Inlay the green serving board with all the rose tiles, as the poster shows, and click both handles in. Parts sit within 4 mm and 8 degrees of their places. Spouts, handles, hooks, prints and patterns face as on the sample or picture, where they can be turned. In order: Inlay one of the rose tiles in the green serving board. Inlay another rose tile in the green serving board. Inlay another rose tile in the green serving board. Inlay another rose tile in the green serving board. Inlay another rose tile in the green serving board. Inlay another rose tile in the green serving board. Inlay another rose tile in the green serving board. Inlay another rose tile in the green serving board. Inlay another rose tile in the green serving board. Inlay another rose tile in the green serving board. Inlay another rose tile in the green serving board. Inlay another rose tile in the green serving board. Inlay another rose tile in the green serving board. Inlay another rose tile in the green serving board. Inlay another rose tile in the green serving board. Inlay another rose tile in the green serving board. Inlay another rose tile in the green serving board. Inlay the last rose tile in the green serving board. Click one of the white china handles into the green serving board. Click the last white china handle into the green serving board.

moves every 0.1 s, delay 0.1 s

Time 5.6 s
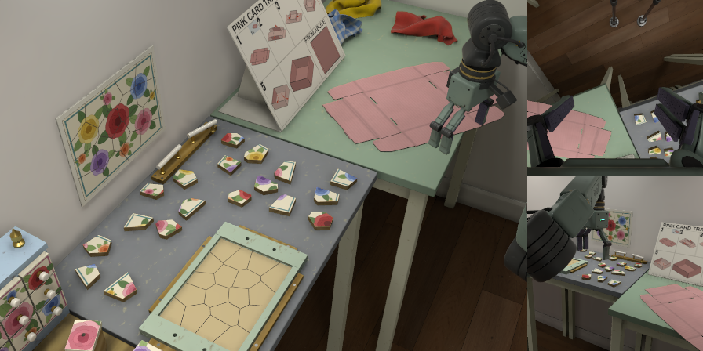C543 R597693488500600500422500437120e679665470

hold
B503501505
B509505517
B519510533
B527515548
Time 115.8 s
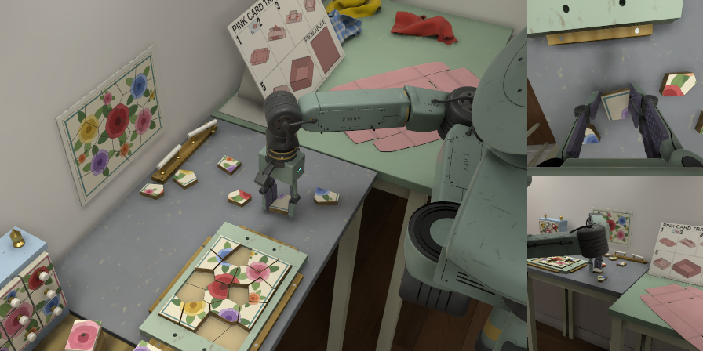C543 R508736485500600500417500556045e598680487

R497479492500501500500
R493482479
R490488465500501499500
R486494450500502500500
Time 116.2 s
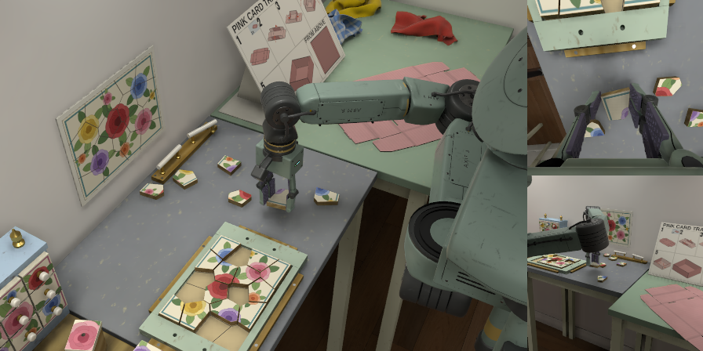C543 R505729477500600500418500557045e594675487

R483498441500503500500
R482500438500503500500
R481500435499504500500
R481500435499505500500
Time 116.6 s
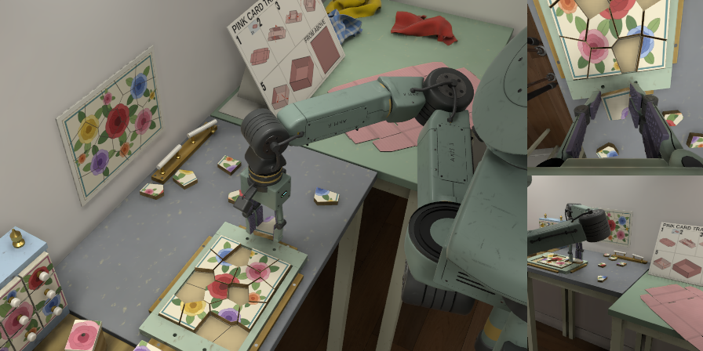C543 R497728452500600501421500561045e579669489

R481500435499505500500e444497500
R481501435499504501500e439500496
R481502435499504501500e435505493
R481502434499504500500e431504487
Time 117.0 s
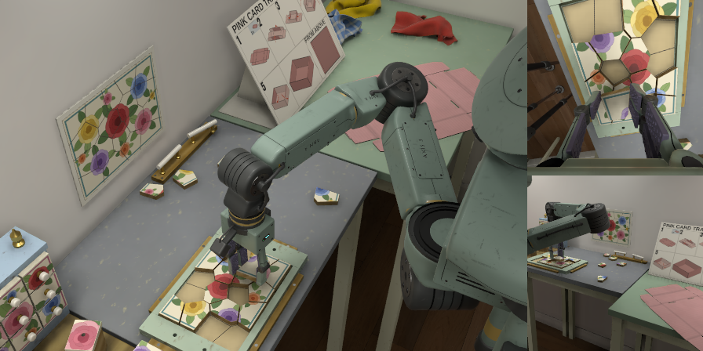C543 R489728426500600501425499566045e555667487

R481504436499504500500e433500480
R483505444e444494476
R487505456e456502480
R491503472499501501500e469511487
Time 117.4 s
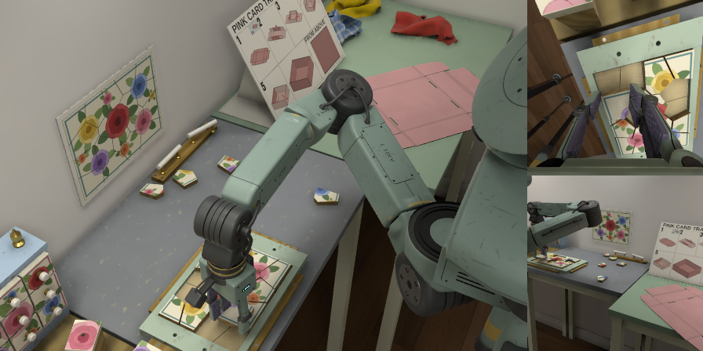C543 R482730402501600501427500569045e530667479

R495502486e483514495
Re494508499
R500500499500500500500
hold
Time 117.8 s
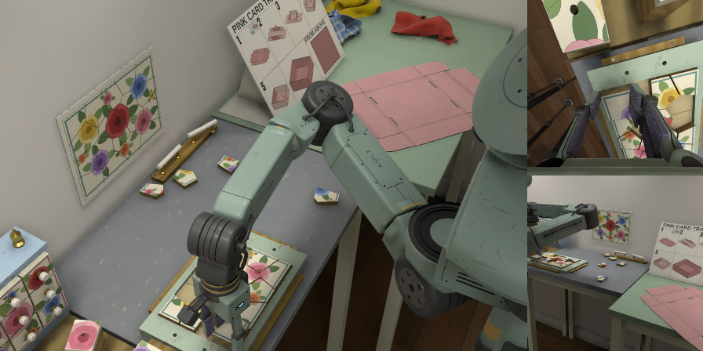C543 R481731399500600500428500569045e526670477

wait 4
R499502500
R500503501
R500505500
R500505500
